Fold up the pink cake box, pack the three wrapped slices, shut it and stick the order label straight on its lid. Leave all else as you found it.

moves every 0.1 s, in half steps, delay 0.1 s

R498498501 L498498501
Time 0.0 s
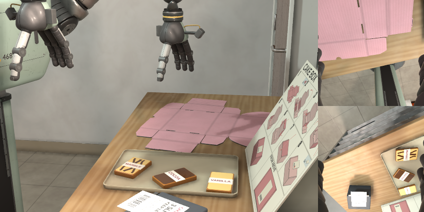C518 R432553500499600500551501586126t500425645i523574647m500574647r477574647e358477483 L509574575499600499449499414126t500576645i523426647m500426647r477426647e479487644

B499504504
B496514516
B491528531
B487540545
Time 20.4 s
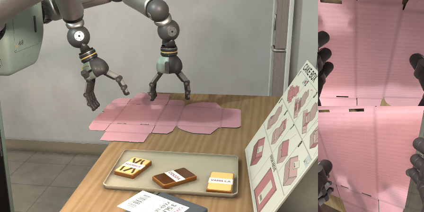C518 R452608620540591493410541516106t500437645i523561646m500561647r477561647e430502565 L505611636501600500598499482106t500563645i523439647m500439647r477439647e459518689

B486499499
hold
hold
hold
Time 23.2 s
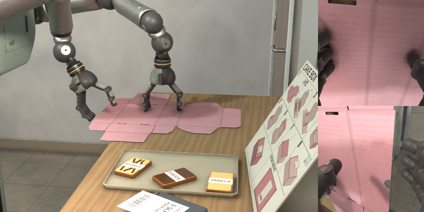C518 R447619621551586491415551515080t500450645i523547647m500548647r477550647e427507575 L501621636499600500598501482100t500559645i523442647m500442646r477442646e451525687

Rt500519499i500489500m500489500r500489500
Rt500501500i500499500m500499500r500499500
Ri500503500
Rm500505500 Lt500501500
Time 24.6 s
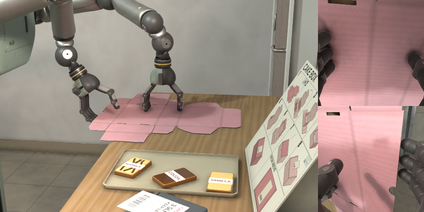C518 R451620620552585491416553515075t500453645i523546647m500546647r477545646e428510575 L501622636499600500598501483101t500560645i523442646m500441647r477441646e451526686

R514462498501500507500t500504500i500499500m500499500r500499500 L494516500r500502501
R514460498501500510500i500499500m500499500
R519464497503500516500t500504500i500499500 Lr500502501
R523470496504500520500t500504500i500499500m500499500r500499500
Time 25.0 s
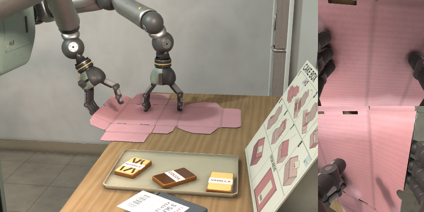C518 R455614619548587491414548515071t500457645i523547647m500546647r477545646e424505569 L501622636499600500598501483101t500561644i523442647m500442647r477442647e451526686

R526474496504500520500t500505500i500499500m500499500 Lt500500501
R529478496504500520500t500505500i500499500m500499500r500499500
R531482497504502520500t500505500i500499500m500499500r500499500 Lt500499501
R533486495503502519500t500505500i500499500m500499500r500499500
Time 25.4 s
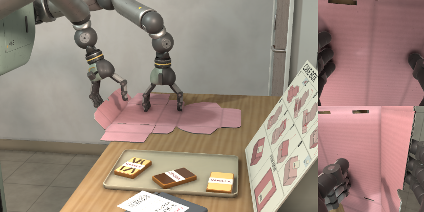C518 R460609618535594494408535516068t500461645i523548647m500547647r477547646e421504562 L501621636499600500598501483101t500561645i523442647m500442647r477442647e451526686

R534492497504500517500t500505500i500499500m500499500r500499500
R537498497504500517500t500505500i500499500m500499500r500499500 Lt500499500
R537504497503500516500t500505500i500499500m500499500r500499500
R537510494503500516500t500506499i500499500m500499500r500499500
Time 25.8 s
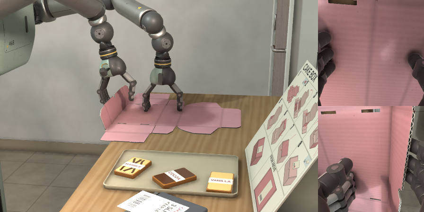C518 R466608617521598496404522517065t500467645i523550646m500549646r477549646e421505561 L501621636499600500598501483101t500560645i523442647m500442647r477442647e451526686

R536514495503502516500t500503499r500498500e514512522 Lm500501500
R533518495502502514500t500507498i500495500m500495500r500494500e515514524
R521512497t500513496i500490500m500490500r500490500 Lt500498500
Rt500519494i500486500m500486500r500486500
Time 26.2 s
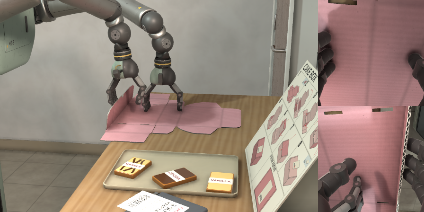C518 R473610616509600498402509517061t500472644i523551646m500550646r477550646e424508565 L501621636499600500598501483101t500561645i523442647m500442647r477442647e451525686

Rt500515495
R498498501t500511498i500488500m500488500r500488500
R481492503t500503501i500492500 Li500501500
R464486507500500500500t500498503m500494500r500494500
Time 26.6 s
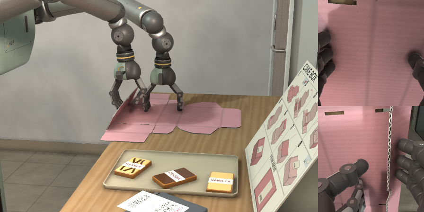C518 R474611616508600498402509517034t500489639i523540646m500540646r477540646e424509565 L501621636499600500598501483101t500560645i523441647m500442646r477442647e451525686

R458492507500500503500t500495504i500497500
R460500506500500506500t500497503i500497500m500497500r500497500
R458506507501500507500t500500501i500497500m500497500r500496500
R458510507502500509500t500503499i500496499m500496499r500495499
